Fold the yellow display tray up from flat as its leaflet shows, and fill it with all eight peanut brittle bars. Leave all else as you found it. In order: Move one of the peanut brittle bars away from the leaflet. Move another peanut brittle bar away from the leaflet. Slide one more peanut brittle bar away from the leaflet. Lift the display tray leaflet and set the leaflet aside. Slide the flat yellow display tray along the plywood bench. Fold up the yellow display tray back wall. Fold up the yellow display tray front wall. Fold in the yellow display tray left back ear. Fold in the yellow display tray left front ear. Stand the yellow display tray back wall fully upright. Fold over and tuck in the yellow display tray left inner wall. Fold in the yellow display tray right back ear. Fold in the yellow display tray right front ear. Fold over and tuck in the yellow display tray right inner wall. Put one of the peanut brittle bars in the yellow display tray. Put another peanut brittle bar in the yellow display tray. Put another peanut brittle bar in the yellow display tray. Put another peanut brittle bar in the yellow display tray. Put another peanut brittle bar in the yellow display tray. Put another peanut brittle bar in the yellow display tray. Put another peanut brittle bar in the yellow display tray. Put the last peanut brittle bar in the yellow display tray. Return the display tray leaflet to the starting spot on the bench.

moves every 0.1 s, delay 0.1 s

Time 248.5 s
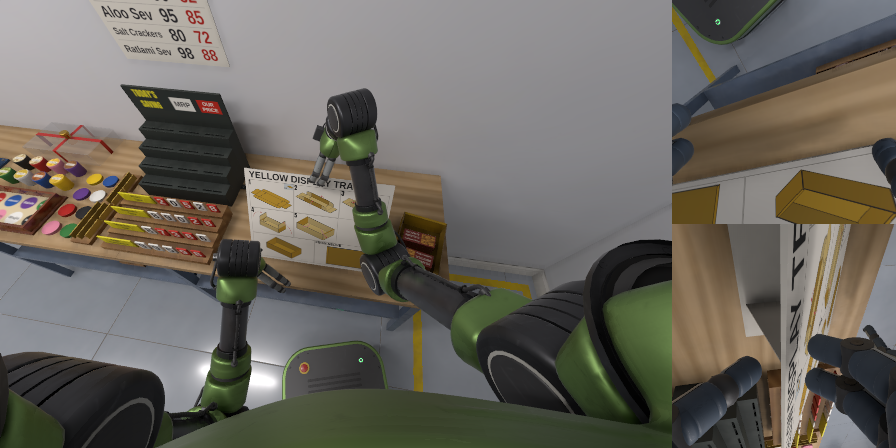C558 R488627369463592490495488401035t500474646i512527647m488524647e530640307 L453674315524597504422516561111t500564646i512436647m488436647e443659227

R487468483513494503500
R477479467513489506500i500501500
R469490455512486508500
R466495451510485509500
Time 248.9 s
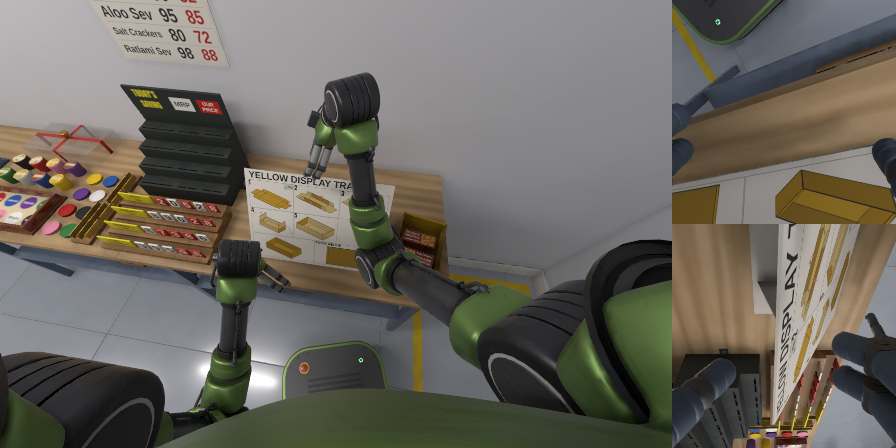C558 R485616366461592500501500400059t500461645i512537647m488538647e527638308 L453674315524597504422516561111t500564646i512436647m488436647e443659227

R467497452509485509500
R472498457508486508500
R481498471505490506500
R491499484
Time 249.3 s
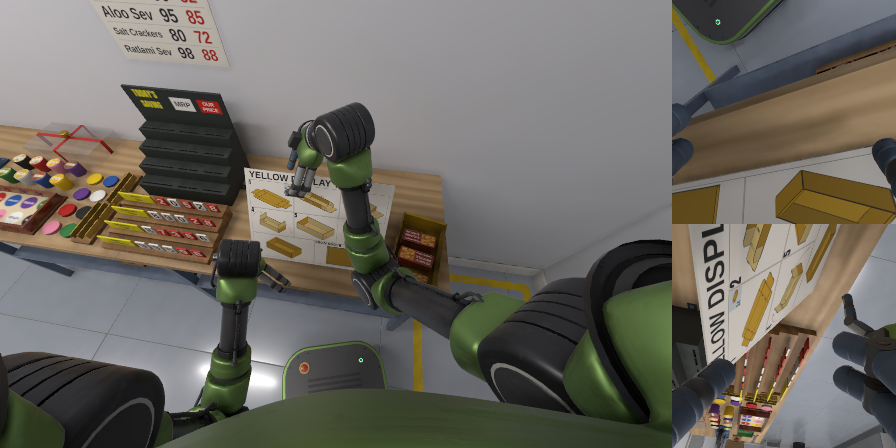C558 R474615351452588503517513402060t500461645i512538647m488538647e526644298 L453674315524597504422516561111t500564646i512436647m488436647e443659227

R497499494
hold
hold
hold
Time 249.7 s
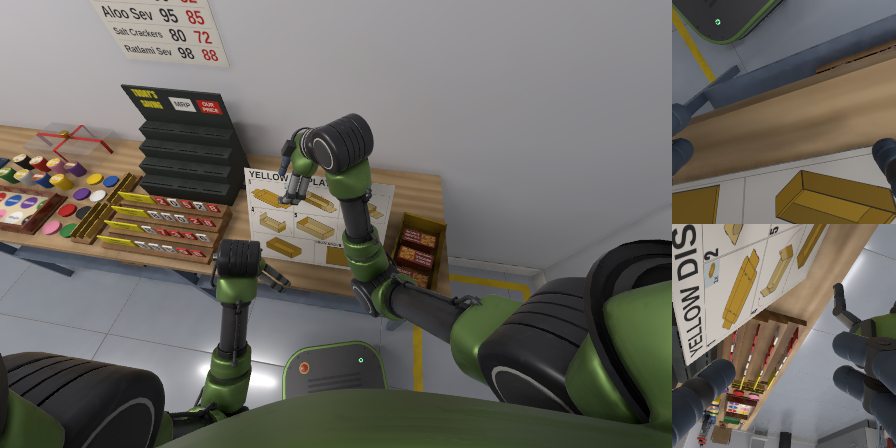C558 R471614347449586502521515403060t500461645i512538647m488538647e526645296 L453674315524597504422516561111t500564646i512436647m488436647e443659227

hold
hold
hold
hold
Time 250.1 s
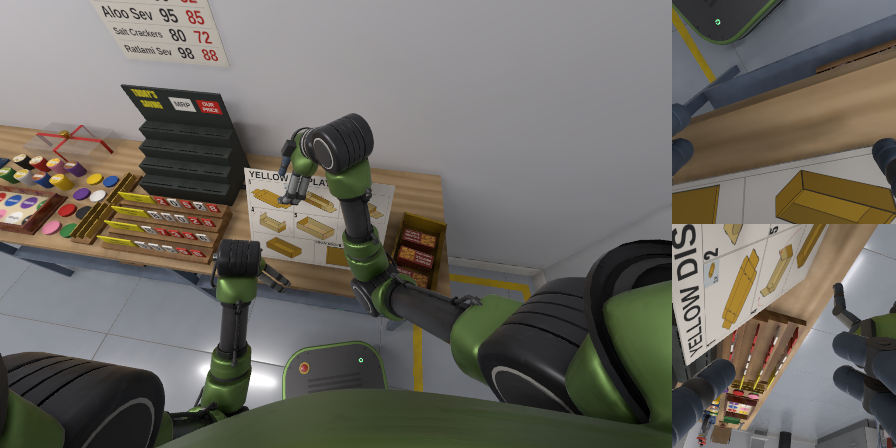C558 R471614347449586502521515403060t500461645i512538647m488538647e526645296 L453674315524597504422516561111t500564646i512436647m488436647e443659227

hold
hold
hold
hold
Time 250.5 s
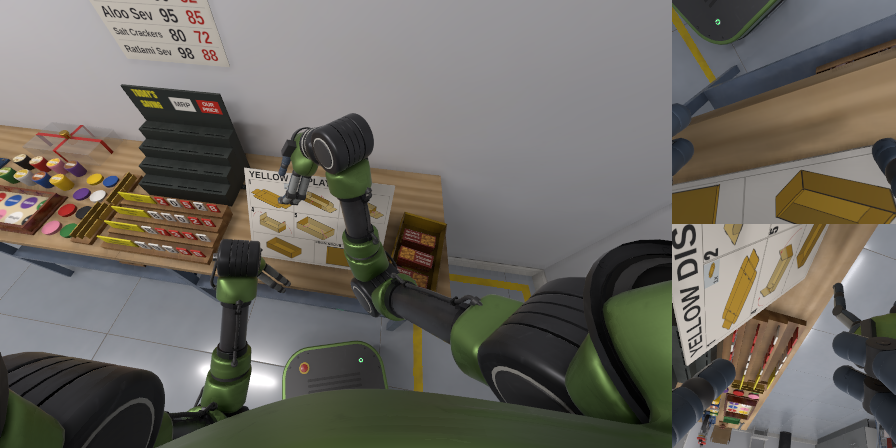C558 R471614347449586502521515403060t500461645i512538647m488538647e526645296 L453674315524597504422516561111t500564646i512436647m488436647e443659227

done
